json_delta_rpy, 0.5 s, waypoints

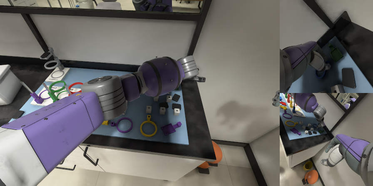R 346 -372 204, 0 0 -100, 84 54 0, 17, tips 15 24 124, 15 69 125, 7 44 74, -10 40 66. L 578 -81 26, -1 21 -98, -100 -6 0, 3, tips 15 -33 124, 16 -58 125, 7 -44 71, -10 -40 63. Base. Head 6 49. Camera 106 8 497, 65 7 -75, 10 -99 0

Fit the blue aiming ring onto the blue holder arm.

{"right": {"position": {"x": 0.0, "y": -0.3, "z": 0.0}, "thumb": {"thumb_x": 0.0, "thumb_y": -0.1, "thumb_z": 0.0}, "index": {"index_x": -0.1, "index_y": -0.2, "index_z": -0.1}, "middle": {"middle_x": 0.0, "middle_y": 0.1, "middle_z": 0.2}, "ring": {"ring_x": 0.0, "ring_y": 0.0, "ring_z": 0.1}}, "left": {"position": {"x": -31.1, "y": 42.1, "z": 54.7}, "rotation": {"roll": -0.1, "pitch": 0.3, "yaw": -17.4}, "grip": 0.00, "thumb": {"thumb_x": 1.8, "thumb_y": -16.5, "thumb_z": -5.0}, "index": {"index_x": 2.4, "index_y": 14.9, "index_z": -5.8}, "middle": {"middle_x": 0.0, "middle_y": -0.1, "middle_z": -5.9}, "ring": {"ring_x": 0.0, "ring_y": -1.0, "ring_z": -5.6}}, "head": {"pan": -0.1, "tilt": -0.2}}
